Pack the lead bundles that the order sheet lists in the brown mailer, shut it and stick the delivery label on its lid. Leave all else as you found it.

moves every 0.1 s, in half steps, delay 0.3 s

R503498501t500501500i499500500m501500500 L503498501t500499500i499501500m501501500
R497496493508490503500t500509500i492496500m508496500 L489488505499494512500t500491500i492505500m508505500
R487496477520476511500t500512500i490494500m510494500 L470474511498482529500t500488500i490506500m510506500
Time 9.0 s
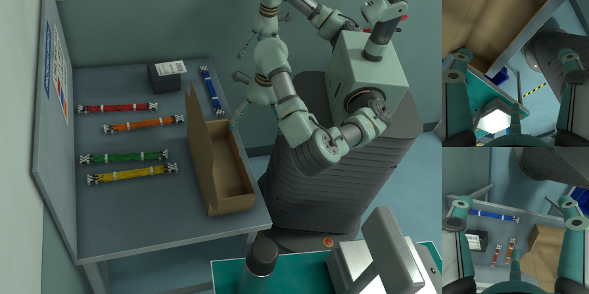C549 R554704539500600500494500400142t500418647i571541647m429541647e562668604 L545706456500600500506500600142t500582647i571459647m429459647e571669395

R467494462535452519500t500511500i491494500m509494500 L446452518502470552500t500489500i490505500m510505500
R444492453548428524500t500507499i491495499m509495499 L428428520504458568500t500492500i491505500m509505500
R425486455555412525500t500506500i491495500m509495500 L423402515509448577500t500494500i490505500m510505500
R412478465557402525500t500505500i491495500m509495500 L427378509513442582500t500495500i491506500m509506500
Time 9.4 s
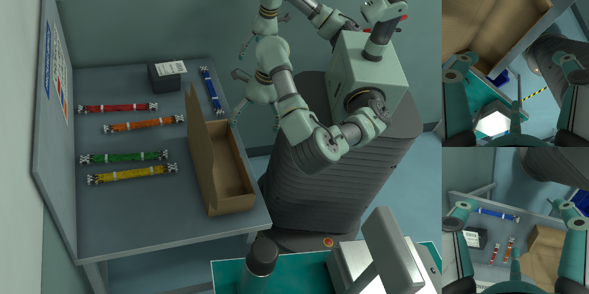C549 R552704536496600508505508400124t500430647i561535647m439535647e562663599 L541703458488599499498501600124t500570647i561465647m439465647e571667396

R411472477555400519500t500506500i490494500m510494500 L445360494517436580500t500495500i491506500m509506500
R414466489552400514500t500507500i490494500m510494500 L462350480519430575500t500493500i490506500m510506500
R418462493552400507500t500508500i490494500m510494500 L472350458522422569500t500492500i490505500m510505500e554420513
R420460497554398502500t500508500i490494500m510494500 L470358439525412565500t500492500i490505500m510505500e565414512
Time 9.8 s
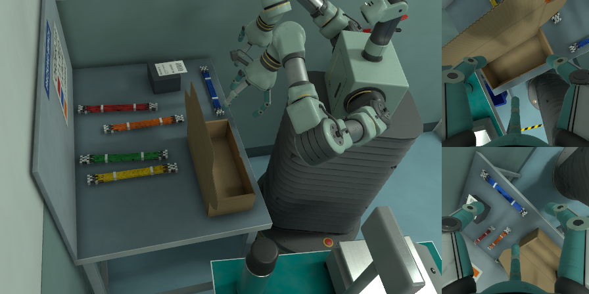C549 R538701530474592529548539421102t500438647i549529647m451529647e565648583 L528686458449586495471489595102t500563647i550472647m450472647e573660398

R422458498556398499500t500508500i490494500m510494500 L454372431526412563500t500492500i490506500m510506500e561416523
R427458498558398493500t500508500i491495500m509495500 L432388436524416564500t500492500i490506500m510506500e544422539
R434458499558400492500t500509500i495497500m505497500 L427412454517432558500t500491500i489506500m511506500e525436546
R440462503559404489500t500512500i497498500m503498500 L436438474510454546500t500489500i489506500m511506500e506456543
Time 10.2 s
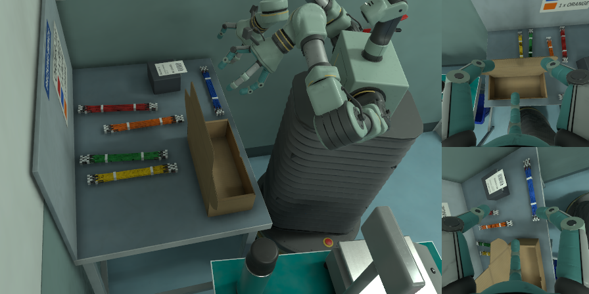C549 R524695529454582534577556471076t500448647i537521647m463521647e570641577 L521664450428565476441461571077t500552647i538478647m463478647e583646400

R447466504559408489500t500504500 L458462490502474530500t500488500i495503500m505503500
R452468506562408487500t500507499i488493497m512493497 L479480496501488517500t500487500i495503500m505503500
R455470507565410484500t500504500i499500500m501500500 Lt500487500
R459474512569412482500t500509498i492496497m508496497 Lt500496499i493504498m507504498
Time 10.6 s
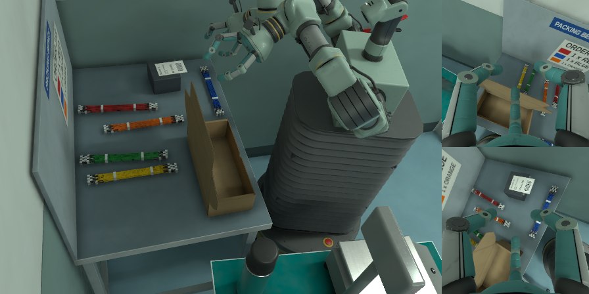C549 R513690529441574531580551531060t500459647i532518647m468518647e573637577 L511652443423548457436440548050t500539647i526485647m474485647e586638407

R464480516568416480500t500502500i505503501m495503501 Lt500488495i482511492m518511492
R467484524567424478500 L503498503t500495498i495503498m505503498
R473488537568432476500 Lt500489497i491505496m509505496
R475490551572440474500 Lt500503503i510494504m490494504
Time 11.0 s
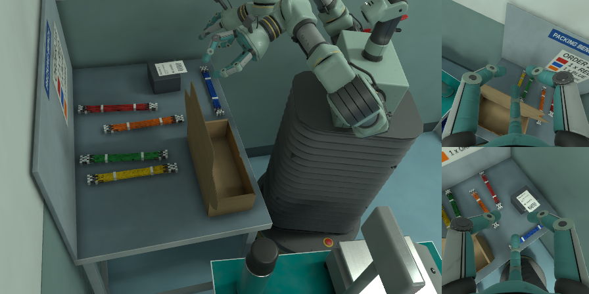C549 R506685530434570526556524579046t500466646i526515645m474515645e575635578 L509651443423545456437438547028t500527645i517490645m483490645e586637407

R481488561569454473500
R489486564560468477500
R497488552543484483500
R501490532
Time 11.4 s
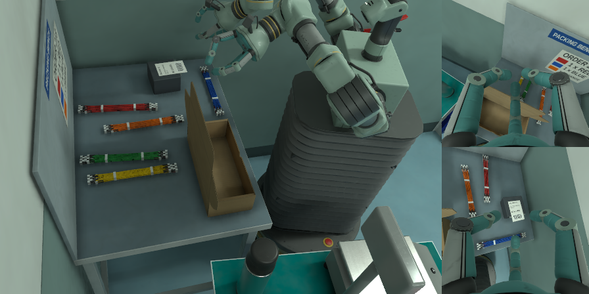C549 R501684537434569529526484595055t500464646i531518647m469518647e577633579 L509651443422545456437438547029t500524646i519489645m481489645e586637407

R503496516
hold
hold
hold
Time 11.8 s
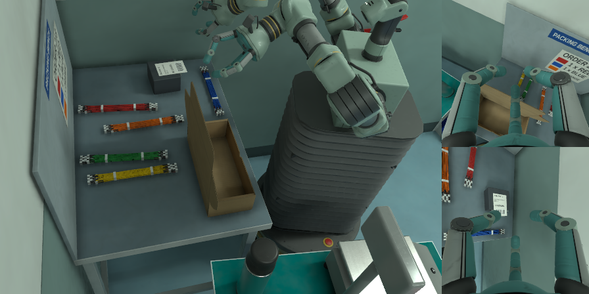C549 R501683543437568537517465592055t500464646i531518647m469518647e579631578 L509651443422545456437438547036t500526647i522487647m478487647e586637407

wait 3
R505496502 L504494505
L506494504
hold
R503496503
hold
hold
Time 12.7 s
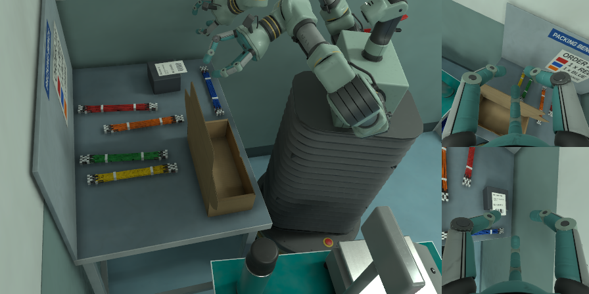C549 R501683543437568538517465592055t500464646i531518647m469518647e579631578 L510651443422545456437438547036t500526647i522487647m478487647e586637407

B502501503
B507504513
B515508529
B522512545
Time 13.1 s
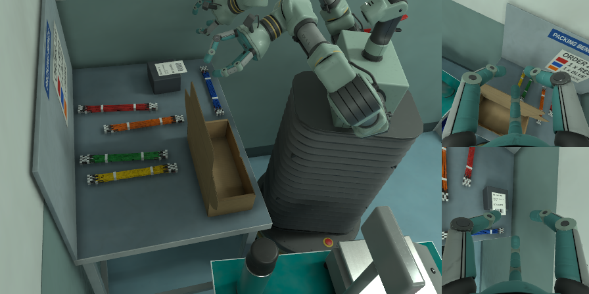C549 R501682543437568538517465592055t500464646i531518647m469518647e579631577 L510650443423545455437438547036t500526647i522487647m478487647e586637407

B529516558
R498500495 B533519566
B535521571
L506496499500500500500 B535521571
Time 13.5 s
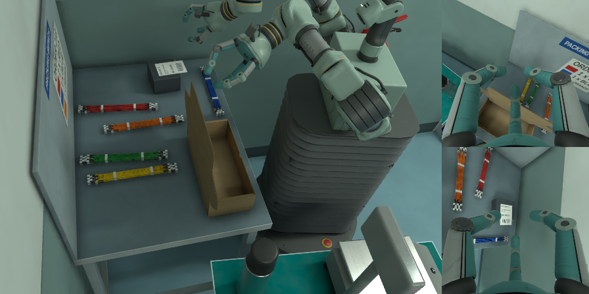C549 R489683522433568530506465594055t500464646i531518647m469518647e563631565 L510650424428545446432438539036t500526647i522487647m478487647e589637397

B533519567
B529516559
B523513547
B515509531
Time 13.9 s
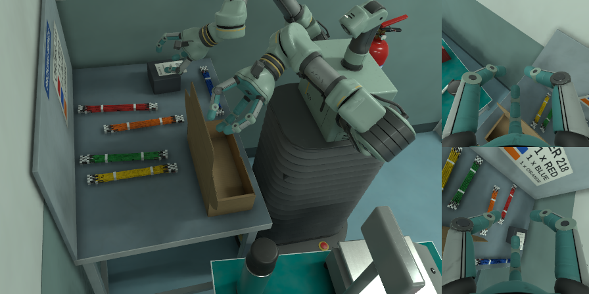C549 R475683481428568516487465593055t500464646i531518647m469518647e539631539 L515651389441545433425438524036t500526647i522487647m478487647e599637380

B507504515
hold
hold
hold
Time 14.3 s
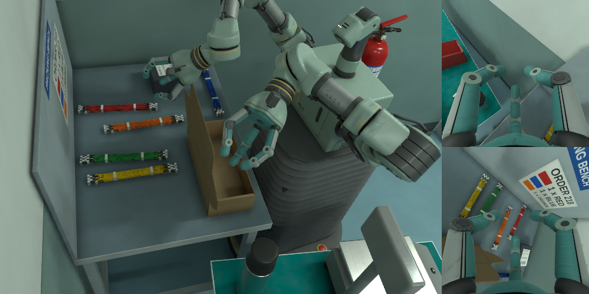C549 R471683460427568509478465591055t500464646i531518647m469518647e529630525 L521651372448545428423438516036t500526647i523487647m478487647e605637372

R498500496500498500500
hold
hold
hold
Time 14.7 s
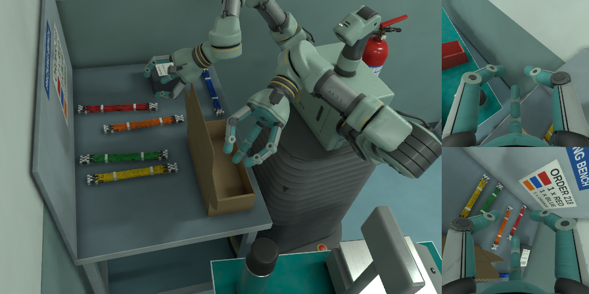C549 R472682462427568508478465591055t500464646i531518647m469518647e529631525 L521650374448545427423438517036t500526647i523487647m478487647e605637372

hold
hold
R502498504
hold
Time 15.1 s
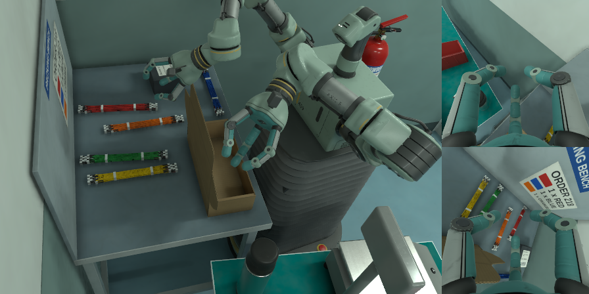C549 R472682461427568508477465591055t500464646i531518647m469518647e529631525 L521651373448545427423438516036t500526647i523487647m478487647e605637372

hold
hold
R488512523497504488500
R471530544491508475500
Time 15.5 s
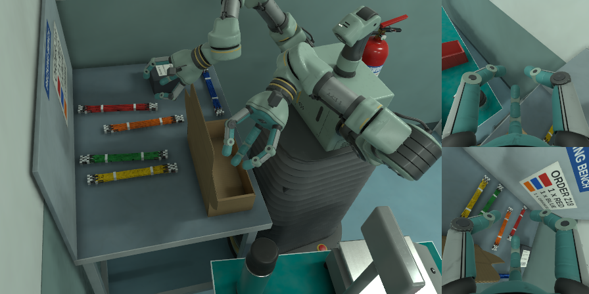C549 R472682461427568508477465591055t500464646i531518647m469518647e529631525 L521651373448545427423438516036t500526647i523487647m478487647e605637372

R450554573486512460500
R435574595485516452500
R429590611486514454500
R428600618487512462500
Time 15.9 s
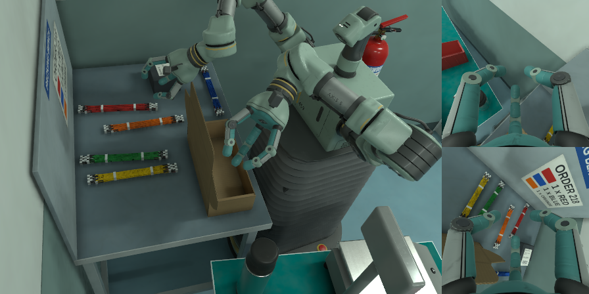C549 R469686465434575508477470593055t500464646i531518647m469518647e525634529 L521651373448545428423438516036t500526647i523487647m478487647e605637372

R429604620489510472500
R428604618491508475500
R426602617492508473500
R420600615491510471500
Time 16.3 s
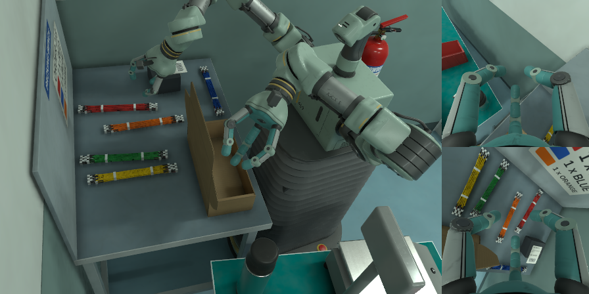C549 R457702483453588506478482596055t500464646i531518647m469518647e515645544 L521651373448545427423438517036t500526647i523487647m478487647e605637372

R416600615490510469500
R415602613490510469500
R420604609491510471500
R425606602492508473500
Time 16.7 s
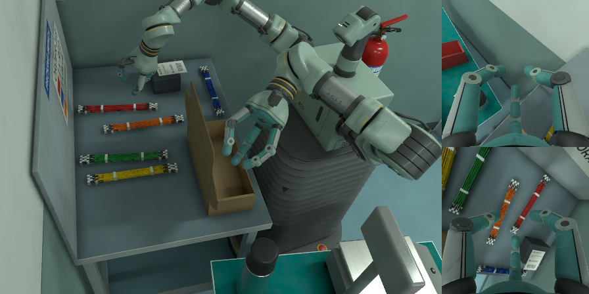C549 R445718501468595503481490598055t500464646i531518647m469518647e508658554 L521650373448545427423438517036t500526647i523487647m478487647e605637372

R439596584493508479500
R455582562495506485500
R473560537496504491500
R486540517498502495500
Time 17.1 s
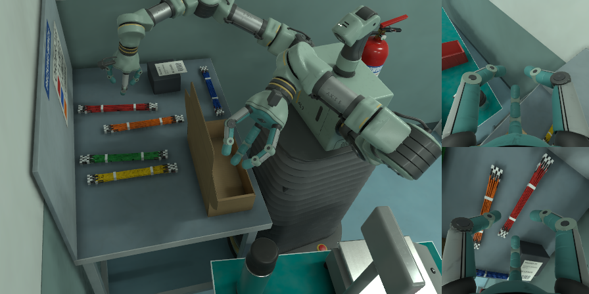C549 R433735517483599500485498599055t500464646i531518647m469518647e503672555 L521650374448545427423438517036t500526647i523487647m478487647e605637372

R494522507
hold
hold
hold
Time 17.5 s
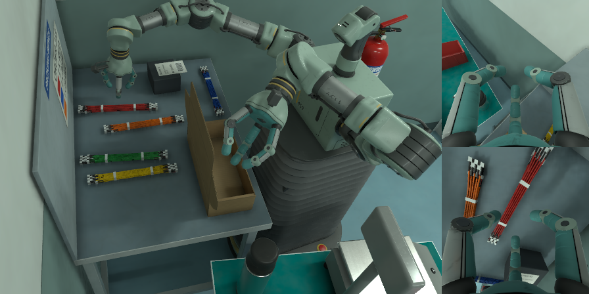C549 R429744521488599498487500599055t500464646i531518647m469518647e500679553 L521650374448545427423438517036t500526647i523487647m478487647e605637372

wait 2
R504496500
R504508500
R502530499
R499558498
R497580497
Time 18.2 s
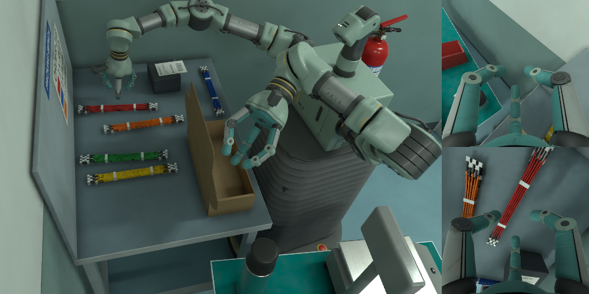C549 R429745521488599498486500599055t500464646i531518647m469518647e500679553 L521650373448545427423438517036t500526647i523487647m478487647e605637372

R496586495
R494578496
R497560497
R499542498
